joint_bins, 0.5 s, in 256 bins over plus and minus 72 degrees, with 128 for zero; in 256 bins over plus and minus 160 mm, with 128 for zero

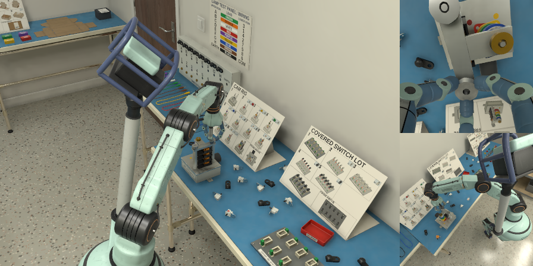R joints -63 40 57 -10 79 -7, 284 549 189, 0 0 -100, 31 95 0, 21, tips 0 -19 146, 16 9 146, -16 9 146. Torso joints 189. Base. Camera 88 -1042 1284, 7 83 -55, 100 -9 -1

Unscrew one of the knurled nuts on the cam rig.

128 128 128 129 128 22 12 128 128 128 127 128 128 128 127 127 128 128 128 128
